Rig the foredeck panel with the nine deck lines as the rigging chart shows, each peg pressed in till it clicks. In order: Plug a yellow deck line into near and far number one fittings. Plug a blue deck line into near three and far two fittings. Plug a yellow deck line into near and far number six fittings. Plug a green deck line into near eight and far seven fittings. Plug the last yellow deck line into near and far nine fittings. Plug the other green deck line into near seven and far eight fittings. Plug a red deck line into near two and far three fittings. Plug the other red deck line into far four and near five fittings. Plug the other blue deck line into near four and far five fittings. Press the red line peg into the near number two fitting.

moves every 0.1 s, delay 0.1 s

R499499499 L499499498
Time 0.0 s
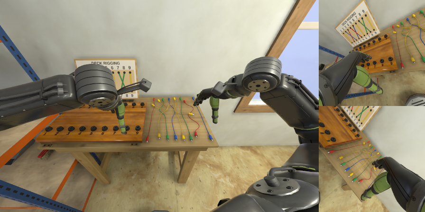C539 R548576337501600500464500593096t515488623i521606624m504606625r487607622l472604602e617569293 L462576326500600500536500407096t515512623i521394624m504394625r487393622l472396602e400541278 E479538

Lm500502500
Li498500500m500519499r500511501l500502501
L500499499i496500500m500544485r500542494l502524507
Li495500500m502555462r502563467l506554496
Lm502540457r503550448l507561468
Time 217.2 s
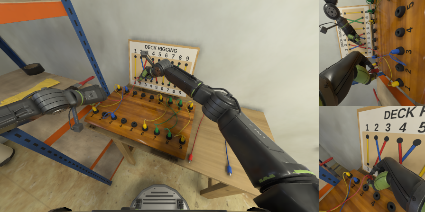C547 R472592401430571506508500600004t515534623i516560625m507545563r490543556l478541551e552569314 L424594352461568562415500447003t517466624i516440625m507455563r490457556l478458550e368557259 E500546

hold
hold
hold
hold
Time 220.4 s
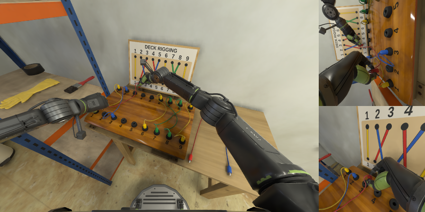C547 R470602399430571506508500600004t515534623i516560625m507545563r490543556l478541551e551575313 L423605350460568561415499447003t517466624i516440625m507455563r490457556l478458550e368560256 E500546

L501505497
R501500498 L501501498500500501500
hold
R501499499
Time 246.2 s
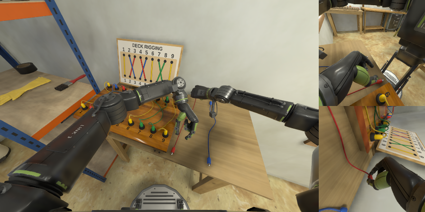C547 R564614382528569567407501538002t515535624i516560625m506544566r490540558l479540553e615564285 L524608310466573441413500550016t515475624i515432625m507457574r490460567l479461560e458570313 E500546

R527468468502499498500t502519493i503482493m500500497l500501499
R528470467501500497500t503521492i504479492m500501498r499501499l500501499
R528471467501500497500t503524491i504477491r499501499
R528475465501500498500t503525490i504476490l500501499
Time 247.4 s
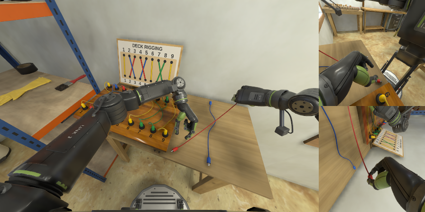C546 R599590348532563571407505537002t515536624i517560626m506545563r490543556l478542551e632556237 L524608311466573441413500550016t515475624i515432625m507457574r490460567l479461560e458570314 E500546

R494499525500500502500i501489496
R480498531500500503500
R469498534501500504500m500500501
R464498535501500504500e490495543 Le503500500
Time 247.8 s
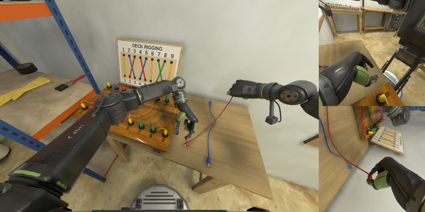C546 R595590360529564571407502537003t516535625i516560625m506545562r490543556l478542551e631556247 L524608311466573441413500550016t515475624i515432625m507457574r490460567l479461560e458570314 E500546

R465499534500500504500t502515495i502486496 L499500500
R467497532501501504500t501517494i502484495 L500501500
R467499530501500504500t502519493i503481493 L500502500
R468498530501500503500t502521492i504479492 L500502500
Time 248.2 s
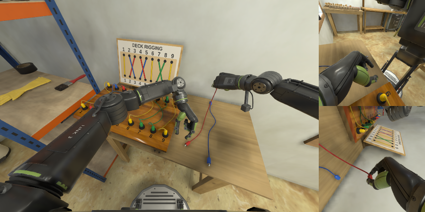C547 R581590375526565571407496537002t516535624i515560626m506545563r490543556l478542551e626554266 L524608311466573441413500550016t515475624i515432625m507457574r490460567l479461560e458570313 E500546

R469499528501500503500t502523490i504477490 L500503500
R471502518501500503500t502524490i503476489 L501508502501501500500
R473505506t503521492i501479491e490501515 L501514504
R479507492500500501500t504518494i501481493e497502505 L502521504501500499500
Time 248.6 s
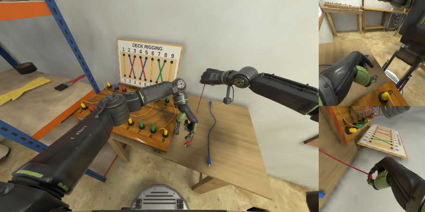C547 R569591386523566572408492537002t514536624i519560626m506545563r490543556l478542551e619555279 L525612312465573442414500551016t515475624i515432625m507457574r490460567l479461560e460571313 E500546

R484509482500500501500t504511497i499488496m500500499e503505497 L502525503
R490508483i500489496 L500521501
R494505488 L499513500
L498506500
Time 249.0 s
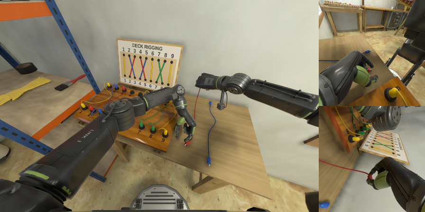C547 R563594381522566572408491537003t516534625i516560626m506545562r490543556l478542551e619556280 L525621314466574442414500551016t515475624i515432625m507457574r490460567l479461560e465575311 E500546

L499501499
hold
hold
hold
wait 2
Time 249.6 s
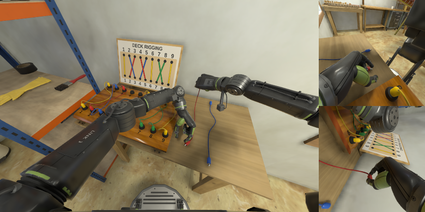C547 R562595380522566571408491537003t516535625i516560626m506545562r490543556l478542551e619557279 L526622314466574442414500551016t515475624i515432625m507457574r490460567l479461560e466576310 E500546

R493496501 L499497500501498500500
R488492505 L500495501502496500500
R481488510 L501493502503493499500
R477486512 L502492503503491499500
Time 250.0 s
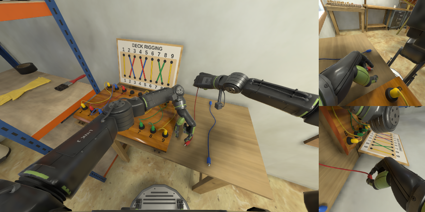C547 R559593382522566571408491537003t516535625i516560626m506545562r490543556l478542551e618556281 L526621315468575442412499547016t515475624i515432625m507457574r490460567l479461560e464576311 E500546

R478486513 L502492503503491499500
R483486513 L502493502504491499500
R490488513501500500500 L502496502504492499500
R494491512 L502498502503493499500
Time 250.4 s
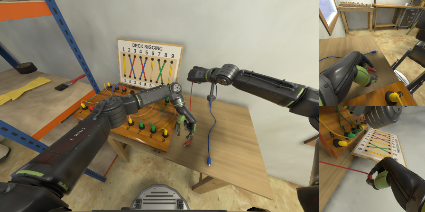C547 R552588388522566571408491537003t516535625i516560626m506545562r490543556l478542551e612555288 L528619316477579443406498535016t515475624i515432625m507457574r490460567l479461560e457575313 E500546

R496492512 L502498502502493499500e492497502
R497492512 L502498502502493499500
R497493510 L501499501503494499500
R498494507 L500500500502496500500
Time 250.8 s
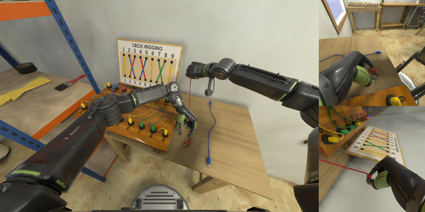C547 R551585394522566572408491537003t517535625i516560625m506545562r490543556l478542551e608553292 L530618318484581443403498525016t515475624i515432625m507457574r490460567l479461560e452574314 E500546

Rt500512496i501489497m500500501 L500499500501498500500
hold
hold
hold
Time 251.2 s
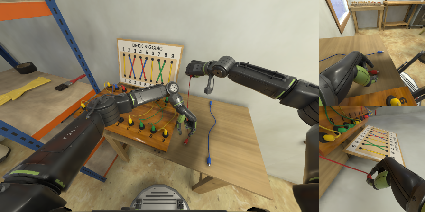C547 R551584395522566572408491537002t516535624i516561626m506545563r490543556l478542551e607552293 L530619318486582444402498522016t515475624i515432625m507457574r490460567l479461560e451573314 E500546

hold
R498499499
hold
hold
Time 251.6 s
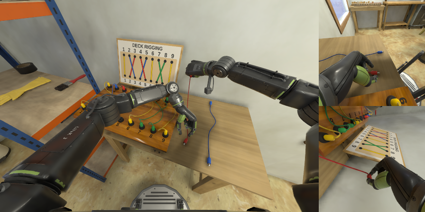C547 R550584396522566572408491537002t516535624i516561626m506545563r490543556l478542551e607553293 L530619318486582444403498522016t515475624i515432625m507457574r490460567l479461560e451573314 E500546

hold
hold
hold
hold
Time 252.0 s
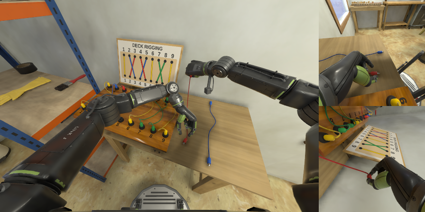C547 R550584396522566572408491537002t516535624i516561626m506545563r490543556l478542551e607553294 L530619318486582444403498522016t515475624i515432625m507457574r490460567l479461560e451573314 E500546

hold
hold
hold
hold
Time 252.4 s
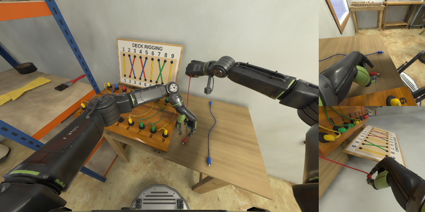C547 R550584396522566572408491537002t516535624i516561626m506545563r490543556l478542551e607553294 L530619318486582444403498522016t515475624i515432625m507457574r490460567l479461560e451573314 E500546

hold
Rt499511496i502488496
hold
hold
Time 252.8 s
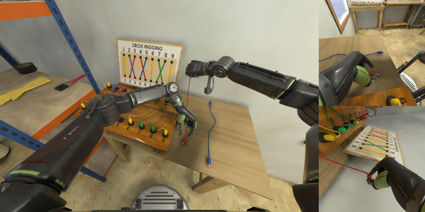C547 R550584396522566572408491537002t515535624i516561626m506545563r490543556l478542551e607553294 L530619318486582444403498522016t515475624i515432625m507457574r490460567l479461560e451573314 E500546

hold
hold
hold
hold
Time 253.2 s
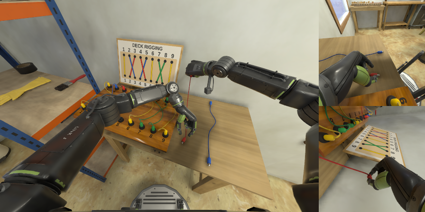C547 R550584396522566572408491537002t514535624i516560626m506545563r490543556l478542551e607553294 L530619318486582444403498522016t515475624i515432625m507457574r490460567l479461560e451573314 E500546

hold
Rt502511496
hold
hold
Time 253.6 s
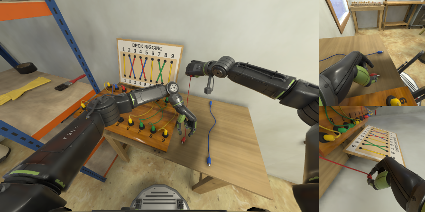C547 R550584396522566572408491537002t514535624i516560626m506545563r490543556l478542551e607553294 L530619318486582444403498522016t515475624i515432625m507457574r490460567l479461560e451573314 E500546

hold
hold
hold
hold
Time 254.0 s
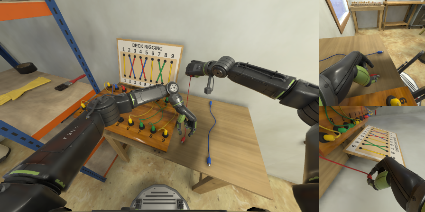C547 R550584396522566572408491537002t515535624i516560626m506545563r490543556l478542551e607553294 L530619318486582444403498522016t515475624i515432625m507457574r490460567l479461560e451573314 E500546

hold
hold
hold
Rt502511497
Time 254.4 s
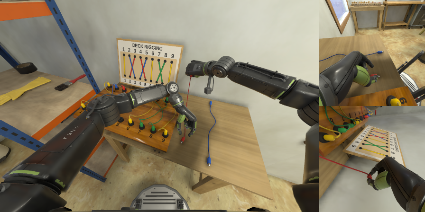C547 R550584396522566572408491537002t515535624i516560626m506545563r490543556l478542551e607553294 L530619318486582444403498522016t515475624i515432625m507457574r490460567l479461560e451573314 E500546

hold
hold
hold
hold
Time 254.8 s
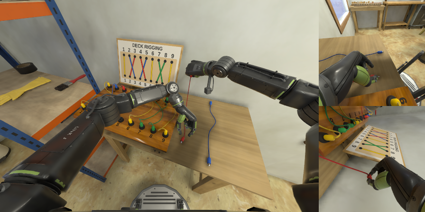C547 R550584396522566572408491537003t515535624i516560626m506545563r490543556l478542551e607553294 L530619318486582444403498522016t515475624i515432625m507457574r490460567l479461560e451573314 E500546

hold
hold
hold
hold
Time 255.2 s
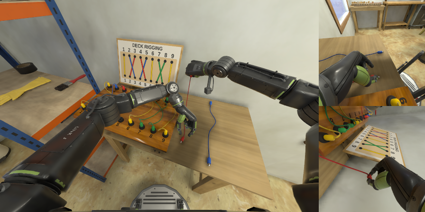C547 R550584396522566572408491537003t515535624i516560626m506545563r490543556l478542551e607553294 L530619318486582444403498522016t515475624i515432625m507457574r490460567l479461560e451573314 E500546

hold
hold
hold
hold
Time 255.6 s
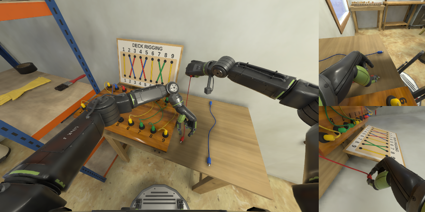C547 R550584396522566572408491537003t515535624i516560626m506545563r490543556l478542551e607553294 L530619318486582444403498522016t515475624i515432625m507457574r490460567l479461560e451573314 E500546

Rt503512497
hold
hold
hold
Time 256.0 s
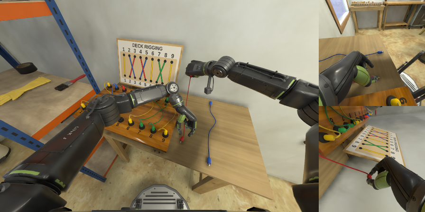C547 R550584396522566572408491537003t516535625i516560626m506545563r490543556l478542551e607553294 L530619318486582444403498522016t515475624i515432625m507457574r490460567l479461560e451573314 E500546

hold
hold
hold
hold
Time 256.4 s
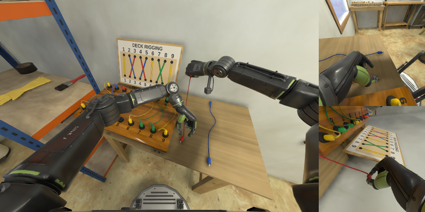C547 R550584396522566572408491537002t516535625i516560626m506545563r490543556l478542551e607553294 L530619318486582444403498522016t515475624i515432625m507457574r490460567l479461560e451573314 E500546

hold
hold
hold
Rt500512496
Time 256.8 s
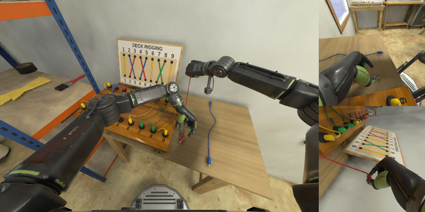C547 R550584396522566572408491537002t517535625i516560626m506545563r490543556l478542551e607553294 L530619318486582444403498522016t515475624i515432625m507457574r490460567l479461560e451573314 E500546

hold
hold
hold
hold
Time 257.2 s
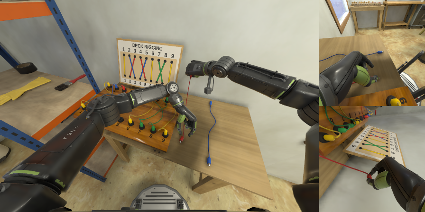C547 R550584396522566572408491537002t516535624i516560626m506545563r490543556l478542551e607553294 L530619318486582444403498522016t515475624i515432625m507457574r490460567l479461560e451573314 E500546

hold
hold
hold
hold
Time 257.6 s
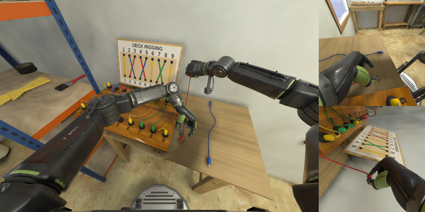C547 R550584396522566572408491537002t516535624i516560626m506545563r490543556l478542551e607553294 L530619318486582444403498522016t515475624i515432625m507457574r490460567l479461560e451573314 E500546

hold
hold
hold
hold
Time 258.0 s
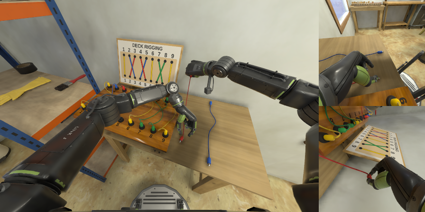C547 R550584396522566572408491537002t516535624i516560626m506545563r490543556l478542551e607553294 L530619318486582444403498522016t515475624i515432625m507457574r490460567l479461560e451573314 E500546

hold
hold
hold
hold
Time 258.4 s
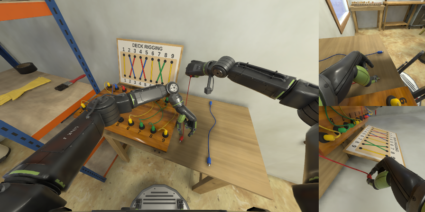C547 R550584396522566572408491537002t516535624i516560626m506545563r490543556l478542551e607553294 L530619318486582444403498522016t515475624i515432625m507457574r490460567l479461560e451573314 E500546

hold
hold
hold
hold
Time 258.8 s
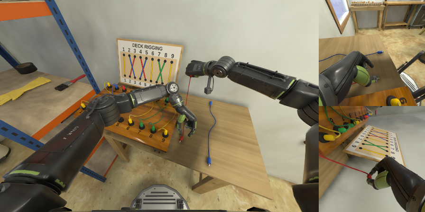C547 R550584396522566572408491537002t516535624i516560626m506545563r490543556l478542551e607553294 L530619318486582444403498522016t515475624i515432625m507457574r490460567l479461560e451573314 E500546

hold
hold
hold
L498500499500503500500
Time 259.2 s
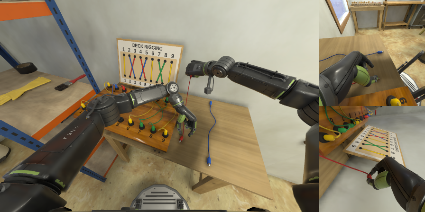C547 R550584396522566572408491537002t516535624i516560626m506545563r490543556l478542551e607553294 L530619318486582444403498522016t515475624i515432625m507457574r490460567l479461560e451573314 E500546

L497502501500506499500
L496504502500510499500
L495506503500513499500
L494506503500515499500
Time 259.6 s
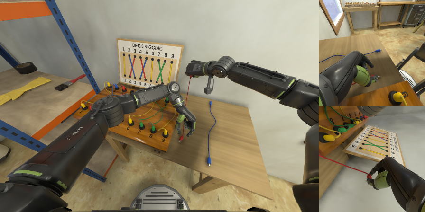C547 R550584396522566572408491537002t516535624i516560626m506545563r490543556l478542551e607553294 L529620319480582446406499533016t515475624i515432625m507457574r490460567l479461560e455574313 E500546

L494506503500514499500
L495505502501511500500
L496503501501508500500
L497500500500505500500
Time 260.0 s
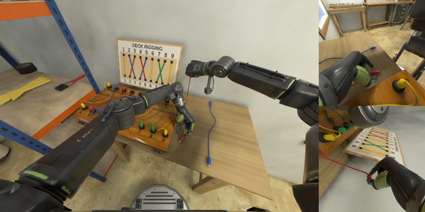C547 R550584396522566572408491537002t516535624i516560626m506545563r490543556l478542551e607553294 L527623321471582450413500550016t515475624i515432625m507457574r490460567l479461560e465574311 E500546

L498499499
hold
hold
L501503496501502500500
